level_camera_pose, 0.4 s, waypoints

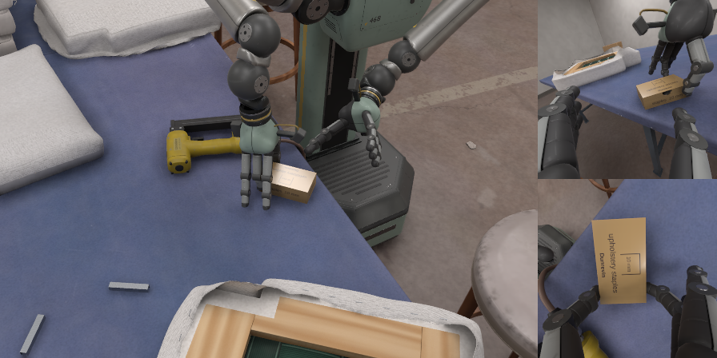R 4 781 818, 17 98 -5, -32 0 -95, 56, tips 0 -44 145, 23 87 141, 0 30 146, -23 86 142. L 156 751 862, -44 16 -88, -82 32 47, 126, tips 0 76 145, 23 -74 147, 0 -74 147, -23 -74 147. Camera 812, 0 70 72, 100 0 0
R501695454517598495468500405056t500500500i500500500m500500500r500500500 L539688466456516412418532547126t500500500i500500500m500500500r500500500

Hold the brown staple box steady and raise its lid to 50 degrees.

R505695461516599493453501412041t500514499m500479494r500502499 L538688464455517412418532548126
